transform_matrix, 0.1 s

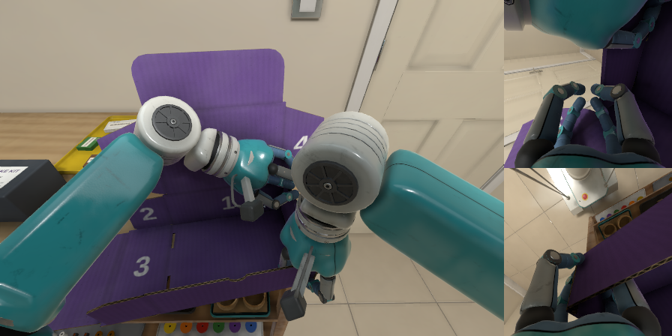R 302 -80 23, -1 -1 -100, 96 29 -2, 10, tips 0 -15 120, 0 0 114, 0 8 119, -17 0 120. L 412 -72 101, 15 -83 -55, -76 25 -59, 16, tips 0 15 123, 14 0 123, 0 -14 123, -14 0 123. Base. Head 0 40. Camera 161 0 349, 76 0 -65, 0 -100 0
right matrix: -0.293 0.956 -0.014 0.302 0.956 0.292 -0.013 -0.080 -0.008 -0.017 -1.000 0.023; gripper: 0.010; thumb: 0.000 -0.015 0.120; index: 0.000 0.000 0.114; middle: 0.000 0.008 0.119; ring: -0.017 0.000 0.120
left matrix: -0.628 -0.764 0.148 0.412 -0.504 0.255 -0.825 -0.072 0.593 -0.593 -0.545 0.101; gripper: 0.016; thumb: 0.000 0.015 0.123; index: 0.014 0.000 0.123; middle: 0.000 -0.014 0.123; ring: -0.014 0.000 0.123
base: 0.000 0.000 0.000
head: 0.001 0.701

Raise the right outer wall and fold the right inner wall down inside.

right matrix: -0.293 0.956 -0.011 0.301 0.956 0.293 -0.009 -0.081 -0.005 -0.014 -1.000 0.024; gripper: 0.000; thumb: 0.000 0.000 0.110; index: -0.016 0.001 0.101; middle: 0.001 -0.021 0.090; ring: 0.012 0.002 0.100
left matrix: -0.628 -0.764 0.148 0.411 -0.504 0.255 -0.825 -0.072 0.593 -0.593 -0.545 0.092; index: 0.015 0.000 0.123; middle: 0.000 -0.015 0.123; ring: -0.015 0.000 0.123
